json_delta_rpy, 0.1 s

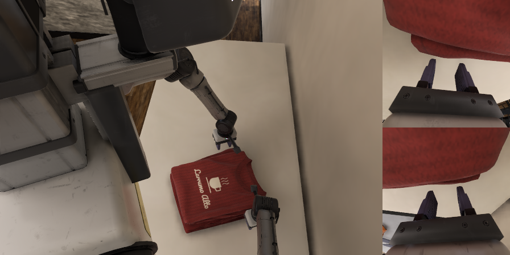R 440 -50 864, 0 0 -100, 100 -6 0, 44. L 462 318 865, 0 -1 -100, -100 6 0, 44. Base. Camera 139 -246 1905, 17 55 -82, 95 -32 -3

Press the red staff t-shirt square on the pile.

{"right": {"position": {"x": -0.2, "y": 0.4, "z": -0.6}}, "left": {"position": {"x": -0.7, "y": -0.1, "z": -0.2}}}
